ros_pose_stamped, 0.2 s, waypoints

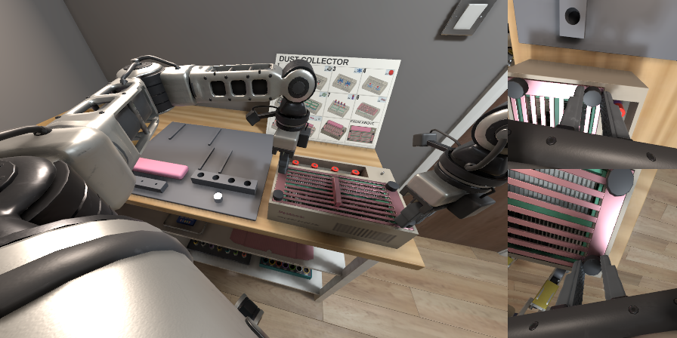R 438 -88 912, 0 0 -100, 79 -62 0, 23. L 423 193 911, 0 0 -100, 96 29 0, 23. Base. Head 37 44. Camera 105 50 1223, 57 44 -69, 61 -79 0
right_pose: {position: {x: 0.4378, y: -0.0881, z: 0.9116}, orientation: {x: 0.899, y: 0.438, z: -0.002, w: 0.000}}
right_gripper: {position: 0.0230}
left_pose: {position: {x: 0.4231, y: 0.1927, z: 0.9113}, orientation: {x: 0.595, y: 0.804, z: 0.001, w: 0.001}}
left_gripper: {position: 0.0231}
base: {forward: 0.0000, left: 0.0000, turn_left: 0.000}
head: {pan: 0.653, tilt: 0.766}

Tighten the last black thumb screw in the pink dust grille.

right_pose: {position: {x: 0.4378, y: -0.0881, z: 0.9117}, orientation: {x: 0.978, y: 0.208, z: -0.002, w: 0.000}}
right_gripper: {position: 0.0152}
left_pose: {position: {x: 0.4235, y: 0.1918, z: 0.9114}, orientation: {x: 0.776, y: 0.631, z: 0.000, w: 0.001}}
left_gripper: {position: 0.0152}
